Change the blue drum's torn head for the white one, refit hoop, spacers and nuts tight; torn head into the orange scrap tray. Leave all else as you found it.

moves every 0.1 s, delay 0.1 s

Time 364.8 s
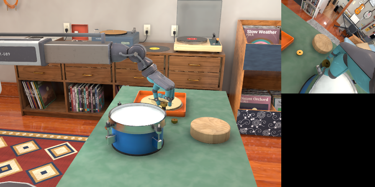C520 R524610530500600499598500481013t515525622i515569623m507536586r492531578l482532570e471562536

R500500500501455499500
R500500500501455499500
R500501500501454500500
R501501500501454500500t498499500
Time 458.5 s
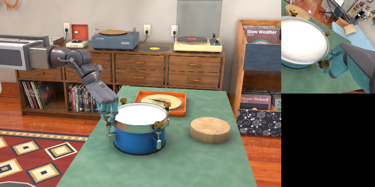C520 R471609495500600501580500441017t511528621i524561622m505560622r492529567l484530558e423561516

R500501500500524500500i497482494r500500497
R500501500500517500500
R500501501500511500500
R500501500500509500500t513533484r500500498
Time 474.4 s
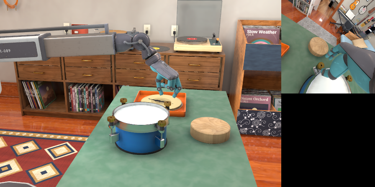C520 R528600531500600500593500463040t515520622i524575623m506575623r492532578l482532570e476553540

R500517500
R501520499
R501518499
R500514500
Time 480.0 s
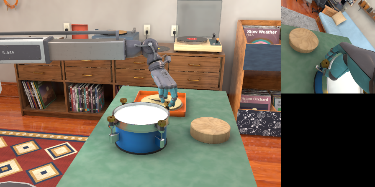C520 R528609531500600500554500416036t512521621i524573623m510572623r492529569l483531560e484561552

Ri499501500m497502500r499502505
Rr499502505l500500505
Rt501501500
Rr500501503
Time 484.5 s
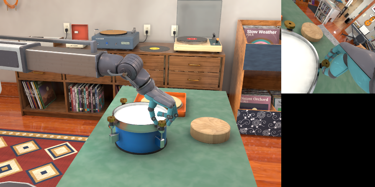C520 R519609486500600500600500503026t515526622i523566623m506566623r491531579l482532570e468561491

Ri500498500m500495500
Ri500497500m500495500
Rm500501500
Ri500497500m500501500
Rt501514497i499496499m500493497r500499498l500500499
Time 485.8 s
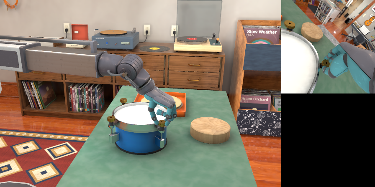C520 R519609486500600500600500503019t515528622i524562623m506561623r492529572l484530562e468561491

R500502500500533501500t502525490r500499496l500500498
R499502500500539500500r500499496
R499502499499538500500t507529488i497487496m499485493r500499496l500501499
R500501500499534501500t509531486i497485495m498483491r500500496l500501499
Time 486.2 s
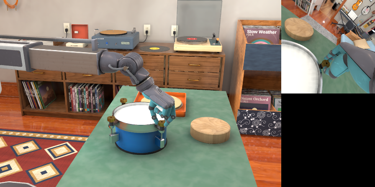C520 R519609486500600501594501465018t511528621i524561623m507561623r492528568l484530559e468561500

R500501500499530500500t510534484i497483494m498481490l500501499
R500501500500527500500t511534484
R500501500500524500500t512534484m501483492r500500497
R500501500500515500500
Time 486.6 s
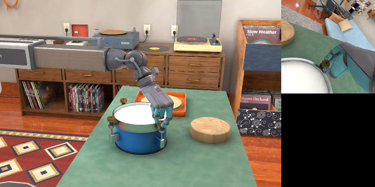C520 R519609486500600501569500428016t510529621i525561622m503559622r492528566l483531557e472561509

Rt513533484i496482494m501487494r500501498
hold
hold
R503501501500502500500t514533484i494481493r500500498
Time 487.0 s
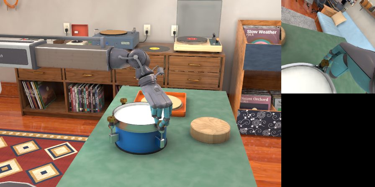C520 R518609485501600501559500419014t510530621i526561623m504556622r492529564l483531557e474561511

R502501501500510501500
R500501501500518501500t515533483i495480492m502490494
R500501501500523501500
R501501501500523500500
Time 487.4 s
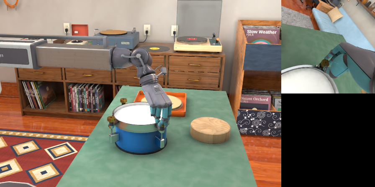C520 R518609485500600501548501412014t511530621i523563623m504555621r492529564l483531557e477561514

R502501501500515500500
hold
hold
R500501500500500500500
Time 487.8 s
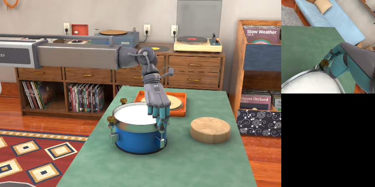C520 R518609485501600501528500404014t511530621i525562622m506556621r492529564l483531557e481561516

Rt516533483i495478492
hold
hold
R500501500500500500500t516533483i493477491m499489495
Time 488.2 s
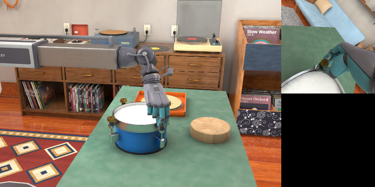C520 R517609485501600500529500404014t512531621i527562623m506556621r492529564l483531557e481562516

hold
hold
Ri504481495m500499500
Rt499526487i504487496m500495498
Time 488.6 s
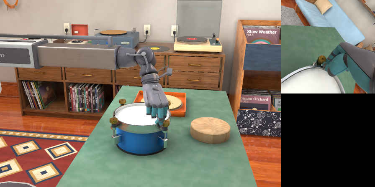C520 R517609486501600500529500404000t523542617i518551619m505545616r492529564l483531557e480562516

Rt497521489m500495498
Rm499493497
R504501500t497512493i499495498m500501501r499500501l500500502
R505500501500501501500t495494501i500509502m500517506r499499505l501499506
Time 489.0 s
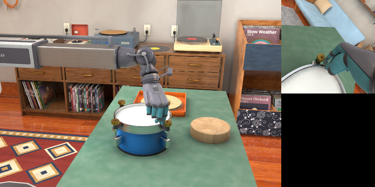C520 R517609485501600500529500404000t521544617i523553621m505540615r492529564l483531557e480562516

R505500501t494477504i502521503m502531508r499501508l500501511
Rt494474504i502525503m501530506l499501512
Rt497479503i502529502r500501504l499502509
Rt499491501i502530502r500501503
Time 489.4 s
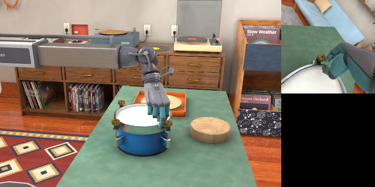C520 R517609486500600500528500404025t516524621i522557621m506570623r492530573l482531567e482561517

Ri503532501m500503500r500501503
Ri502520500r500501503l501501502
Ri500497500
R500500500i500489501
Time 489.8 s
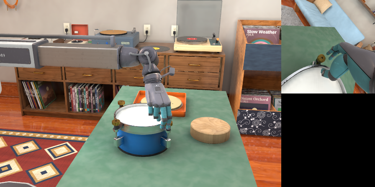C520 R518609485500600500528500404048t515519621i524588622m506575623r492531577l481532570e482561516

Rt500501500
Ri500494500
R500500500
R500498500
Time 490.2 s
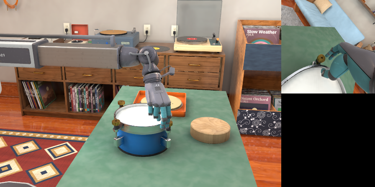C520 R518609485500600500528500404041t515519621i524576623m506575623r492531577l481532571e482561516

R500492500
R500484501500499500500
R496474507500492500500
R490467516500483500500
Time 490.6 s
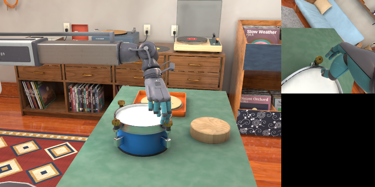C520 R518603486500600500530500404041t515520622i524575623m506575623r492531578l481532571e482557516

R482469529500474500500
R475478540501469500500
R471488545501467500500
R471494545501466500500
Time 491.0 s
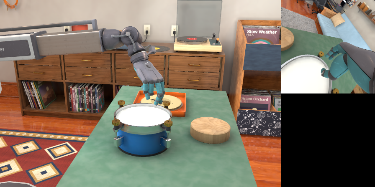C520 R509592499500600500564500423041t515520621i524575623m506575623r492531578l481532571e467547522

R472499545500465500500
R472503544501465500500
R472506545501466500500
R471507545501466500500
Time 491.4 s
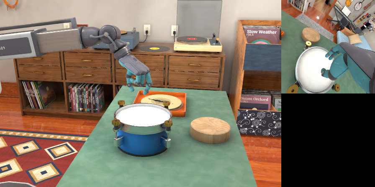C520 R497591518500600500593500464041t515520622i524575623m506575623r492531578l481532571e447546529

R472511544501468500500
R474514542501471500500
R480517533501478501500
R487518521501485501500
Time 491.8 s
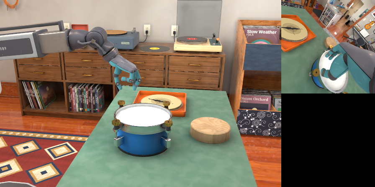C520 R485595536500600499600500508041t515520621i524575623m506575623r492531578l481532571e434549534

R494513510502492501500
R498507503
R500503500
R500502500500500500500
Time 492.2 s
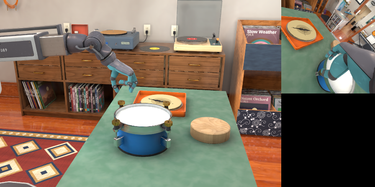C520 R483599540500600500598500518041t515520621i524575623m506575623r492531578l481532571e432553535

R500501500
R499500495
R497498489
R495500485
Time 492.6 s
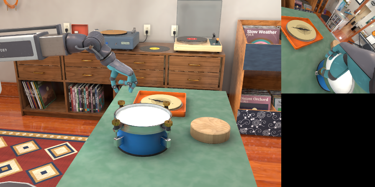C520 R482599539500600500598500518041t515520621i524575623m506575623r492531578l481532571e431553535

R495504484
R497506489
R499504496
hold
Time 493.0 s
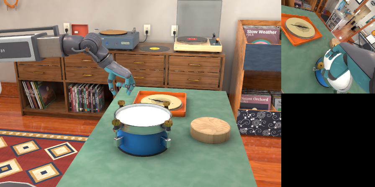C520 R481600534500600500598500518041t515520621i524575623m506575623r492531578l481532571e430553530

hold
R500506500
R500512500
R501518500
R501520500
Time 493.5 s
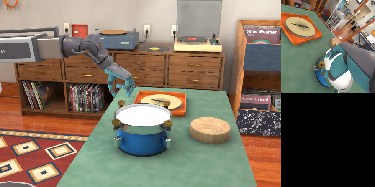C520 R480602534500600500598500518041t515520621i524575623m506575623r492531578l481532571e429555530

R501518500
R501513500
R501508501
hold
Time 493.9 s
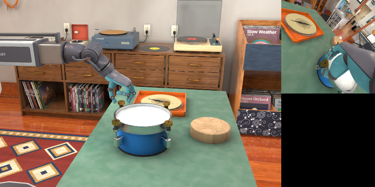C520 R481609533500600500598500518041t515520621i524575623m506575623r492531578l481532571e430561530

R500501500
Ri500499500m500498500
Rt500503500i500496500m500495500
hold
Rt500504500i500496500m500495500
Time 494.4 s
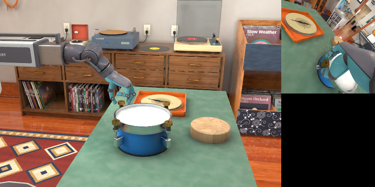C520 R481609534500600500598500518039t515520622i524574623m506574623r492531578l481532571e430561530

Rt500504500i500496500m500495500
Ri500496500m500495500
Rt500503500i500496500m500495500
Rt500503500i500496500m500495500
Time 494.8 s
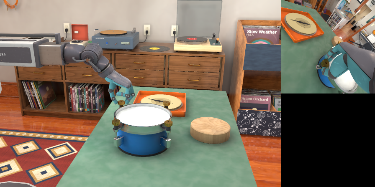C520 R481609534500600500598500518029t515524622i524569623m506567623r492531578l481532571e430561530

Rt500504500i500496500m500495500
Rt500499500i500496500m500495500
Ri500496500m500499500
Ri500495499
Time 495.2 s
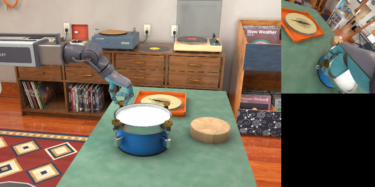C520 R481609534500600500598500518023t515526622i524565623m506563623r492531578l481532571e430561530

R500502500t500502500i499500500m500498499
Rt501515497i498494499m500491497r500500498l501500499
Rt503528490i497487496m499485493r500499496l502499496
Rt503530487i498484495m499483492
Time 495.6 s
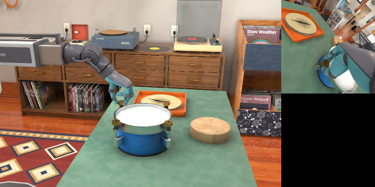C520 R481609534500600500598500518021t515526622i523563623m506562623r492531577l482532570e430561530

Rt503524491i498487497m499486494r500499496l502499496
Rt503525490i498487496m499486493r500499496l502499496
Rt504528488i498485495m499484492r500499496
Rt505531486i498483494m499482491r500499496l501499496
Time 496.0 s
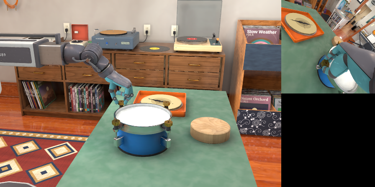C520 R481609534500600500598500518019t514528622i523562623m506561623r492530572l483531565e430561530

Rt505533485i497482494r500499496l501500496
R500501500500503500500t504529488i497485496m499484493r500499496l501500496
R500501500500518500500t504526489i497486496m500486493r500499496
R500502500500533500500t505529487i497483494m501486493r500499496l500500498
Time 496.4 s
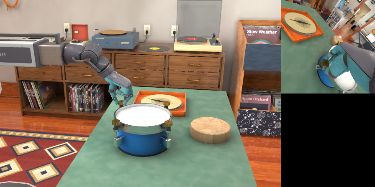C520 R481609533500600500599500513017t514529621i524563623m504558622r492528568l483530560e430561530

R500502500499539500500t506531485i496480493m501487493l500501498
R500501500499538500500r499500497
R500501501500535500500
R500501500500531500500t509531486
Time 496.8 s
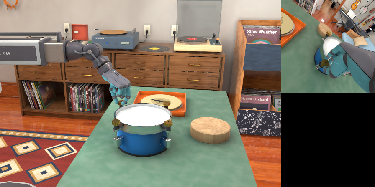C520 R480609533500600500592500461016t511530621i523563623m505558622r492528565l483531557e428561541

R500501499500528500500
R500501499499524500500t511530486m501486493r500501498l501500500
R501501500499514501500
R501501500500505501500t513531485
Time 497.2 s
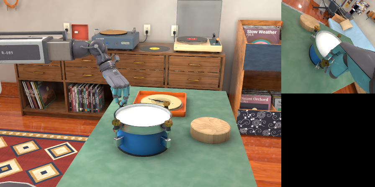C520 R480609533501600500572500430016t509530621i523563623m506558622r492528564l483531557e432561550

hold
Ri498480493m498492496
R502501501500502500500
R501501501500510500500
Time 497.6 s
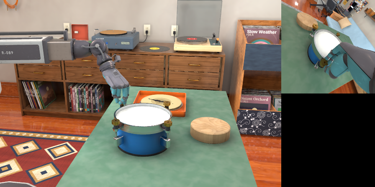C520 R480609533500600500570500428011t511531620i522562622m506553620r492528564l483531557e433561550

R501501501500518500500t512530486m500496498
R501501501500522500500i498479492m501500500
R501501500500522500500t513529486i498478492m501504502
R502501500500514501500
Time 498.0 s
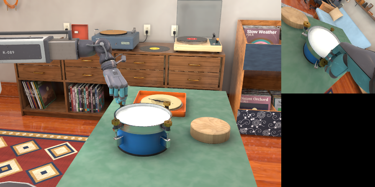C520 R479609533501600500549500413007t510534620i522562622m506549618r492528564l483531557e436561554

R502501500500505501500t515527486m500501501
Rt510530485i497480493m499489495
hold
R503501501500502500500
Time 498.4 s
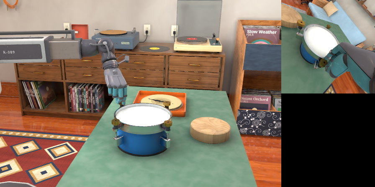C520 R479609533501600500541500409003t508536619i525560622m505547618r492528564l483531557e439561556

R502501501500510500500
R501501501501518500500t512527487i494480493m500493497
R501501501501522500500
R501501501500521501500t512529486i493479492m499489495
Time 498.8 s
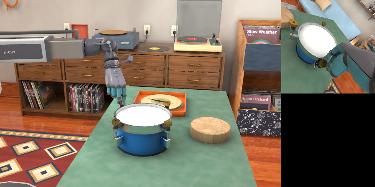C520 R479609533501600501524500403000t506539618i527559622m505547619r492528564l483531557e442561557

R501502501500514501500t513529486i492478491m499486493
hold
Rt513528486i491478491m498482490
R502503502t511524487m497479489
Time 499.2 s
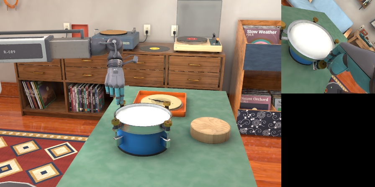C520 R479609532501600500507500400000t509546617i522553621m507552623r492528564l483531557e448561558

Ri497483492
Ri495486493
R499501503t506512493i497494497m498488492r499500502l500500502
R498500503t504491502i501511503m500507498r499501506l500500506
